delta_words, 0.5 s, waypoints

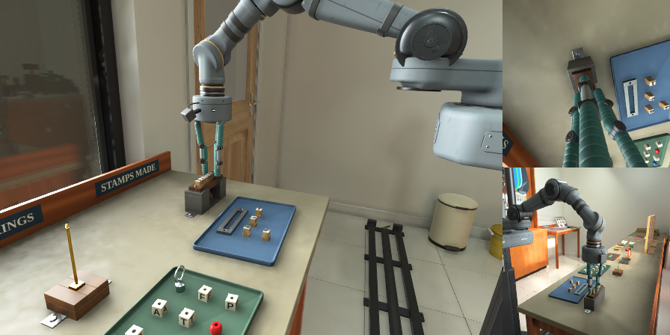R -96 254 773, 1 100 0, 99 -1 16, 26. Base. Camera 342, 1 30 95, 100 -4 0

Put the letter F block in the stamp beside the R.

R up 13 ccw 1 close 1 B500500500
